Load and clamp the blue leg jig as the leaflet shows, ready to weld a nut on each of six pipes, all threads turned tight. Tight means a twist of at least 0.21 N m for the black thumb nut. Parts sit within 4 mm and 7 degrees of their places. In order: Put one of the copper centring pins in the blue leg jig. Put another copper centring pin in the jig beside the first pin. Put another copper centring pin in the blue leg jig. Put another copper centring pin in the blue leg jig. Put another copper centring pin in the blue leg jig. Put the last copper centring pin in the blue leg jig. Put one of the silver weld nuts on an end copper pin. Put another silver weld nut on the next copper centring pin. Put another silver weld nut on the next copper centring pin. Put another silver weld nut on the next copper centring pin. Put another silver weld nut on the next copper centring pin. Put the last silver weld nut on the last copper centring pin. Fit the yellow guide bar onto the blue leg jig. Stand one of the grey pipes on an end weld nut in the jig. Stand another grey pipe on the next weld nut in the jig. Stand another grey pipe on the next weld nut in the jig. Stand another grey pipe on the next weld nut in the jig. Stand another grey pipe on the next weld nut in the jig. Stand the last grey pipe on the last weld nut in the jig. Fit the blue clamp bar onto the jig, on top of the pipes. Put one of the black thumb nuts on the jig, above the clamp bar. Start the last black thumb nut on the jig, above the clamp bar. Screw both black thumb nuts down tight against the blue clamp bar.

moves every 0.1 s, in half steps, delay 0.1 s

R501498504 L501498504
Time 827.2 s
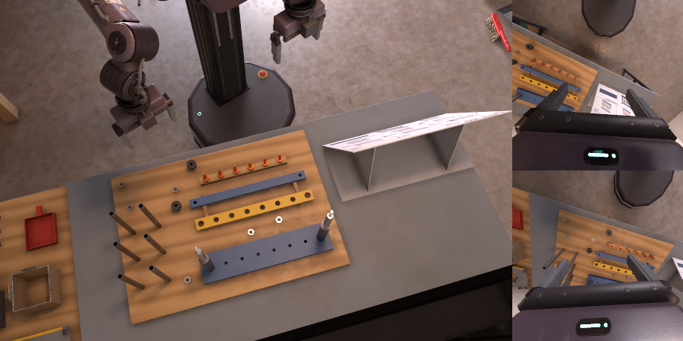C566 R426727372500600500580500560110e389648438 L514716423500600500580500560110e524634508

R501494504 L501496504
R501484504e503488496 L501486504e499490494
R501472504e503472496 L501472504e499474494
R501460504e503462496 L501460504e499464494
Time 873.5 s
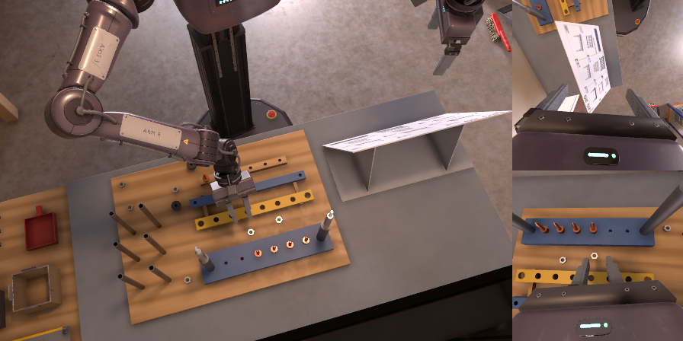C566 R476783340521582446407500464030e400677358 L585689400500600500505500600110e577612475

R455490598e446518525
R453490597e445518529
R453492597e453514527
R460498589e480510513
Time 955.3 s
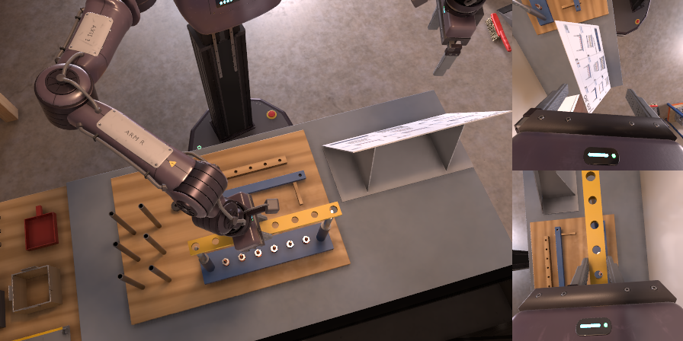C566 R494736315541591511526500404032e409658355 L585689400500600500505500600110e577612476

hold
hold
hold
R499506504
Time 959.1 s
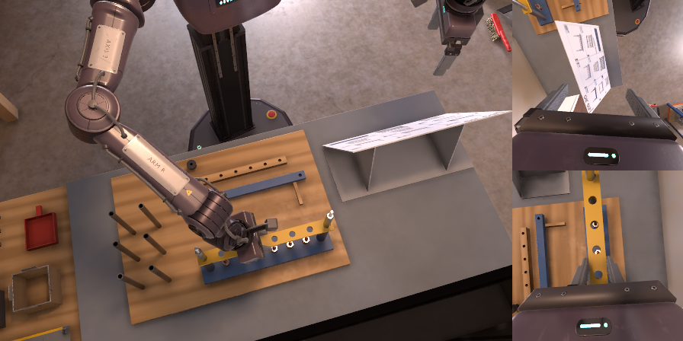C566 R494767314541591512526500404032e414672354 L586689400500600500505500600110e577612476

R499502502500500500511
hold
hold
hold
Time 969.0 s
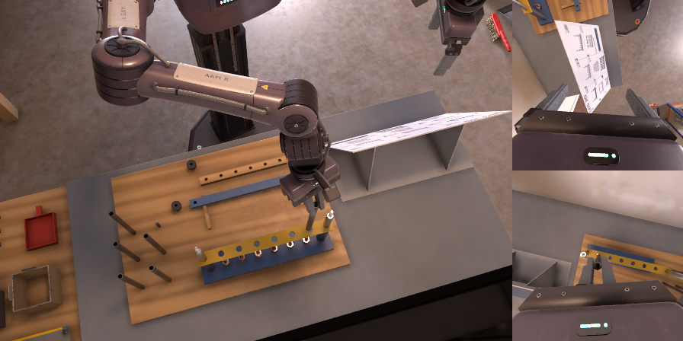C566 R522722321518594471416500445013e438643357 L586690400500600500505500600110e577612476

hold
R497502503
R497502503
R496504501
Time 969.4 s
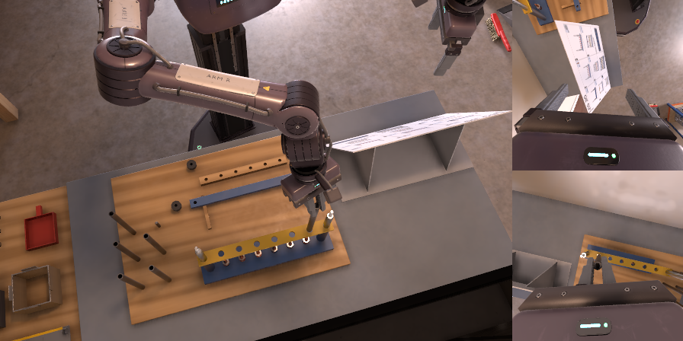C566 R522723321518594471416500445013e438643357 L586690400500600500505500600110e577612476

R496504501
R498506501
R498510501
R498512501
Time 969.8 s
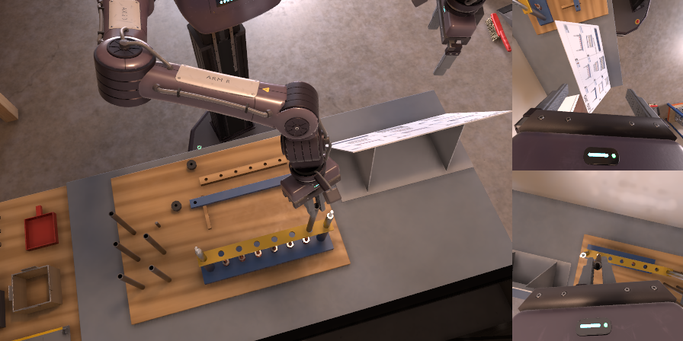C566 R522724321518594471416500445013e439644357 L586689400500600500505500600110e578612476

R498498499
hold
hold
R495498503
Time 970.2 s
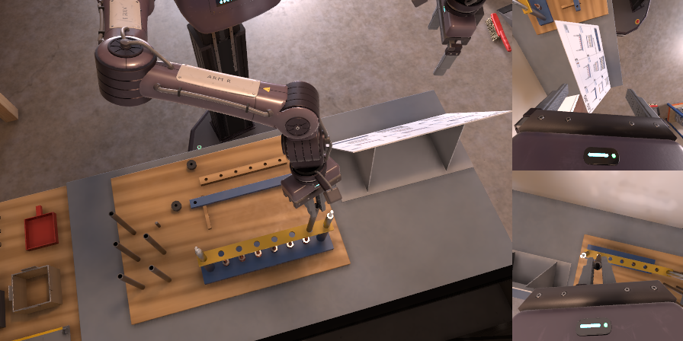C566 R522724321518594471416500445013e439644357 L586690400500600500505500600110e577612475

hold
hold
hold
R498494501
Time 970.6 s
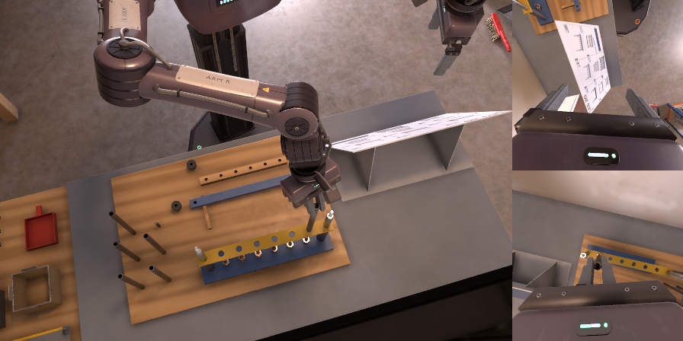C566 R522724321518594471416500445013e438644357 L586689400500600500505500600110e577612476

R498492501
R499494504
hold
R497502503
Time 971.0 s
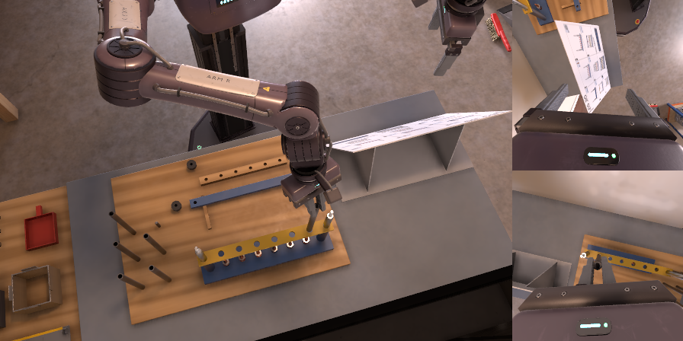C566 R522723321518594472416500445013e438644357 L586690400500600500505500600110e577612476

R495504503
R496506501
R498506501
R498510501
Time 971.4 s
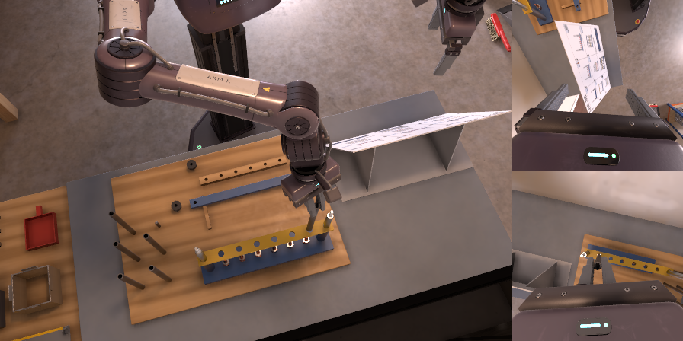C566 R522724321518594472416500445013e439644357 L586689400500600500505500600110e578612476

R498514501
R498498499
hold
hold
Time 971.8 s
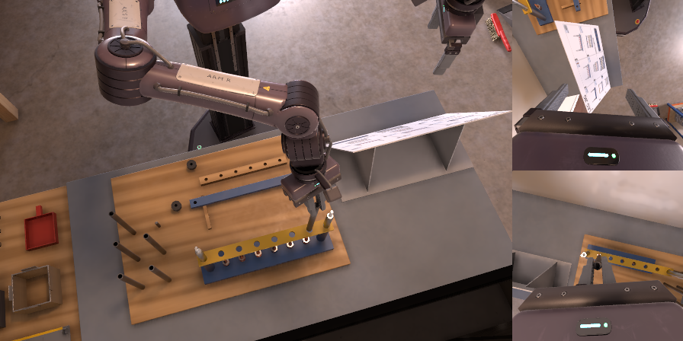C566 R523724321518594471416500445013e439644357 L586690400500600500505500600110e577612475

R495498503
hold
hold
hold
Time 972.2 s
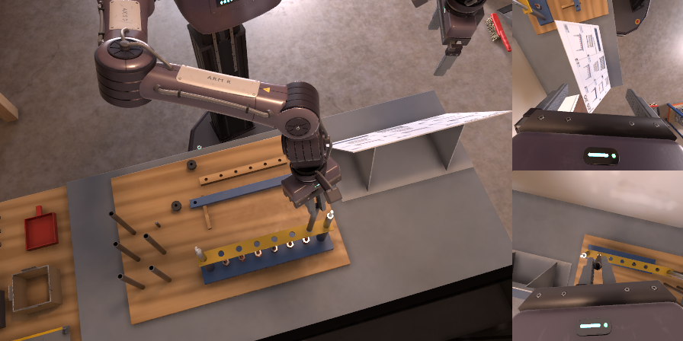C566 R522724321518594471416500445013e438644357 L586689400500600500505500600110e577612476

R498494501
R498492501
hold
R496498501
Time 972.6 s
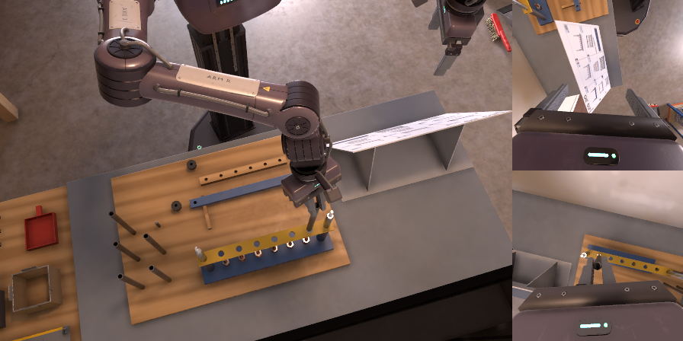C566 R523723321518594472416500445013e438644357 L586690400500600500505500600110e577612476

R496502501
R498504501
R498506501
R498506501
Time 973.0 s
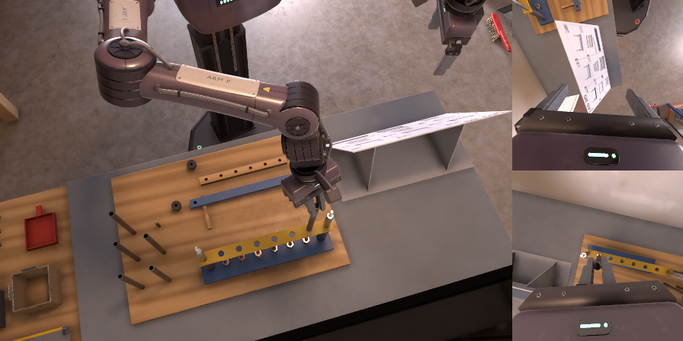C566 R523724321518594471416500445013e439644357 L586689400500600500505500600110e577612476

R496510501
R496514501
R498498499
hold
